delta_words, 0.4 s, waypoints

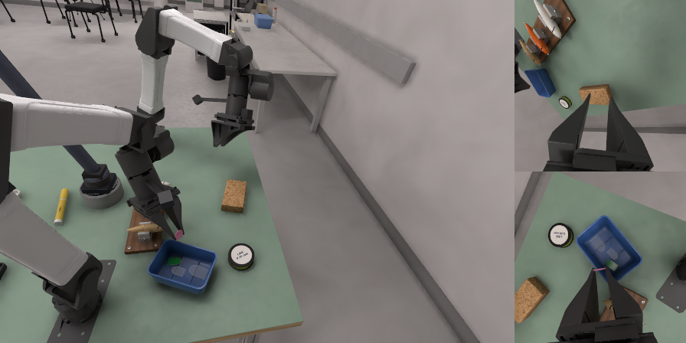R -120 469 330, 36 89 -28, -67 4 -74, 18. L -65 436 635, -5 91 -42, 54 38 75, 32. Camera 567, 7 64 76, 99 -11 0

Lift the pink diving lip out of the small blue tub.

R left 12 up 5 away 18 tipnear 4 ccw 16 tipright 2 close 1 L left 18 up 12 near 68 tipnear 9 cw 14 tipright 2
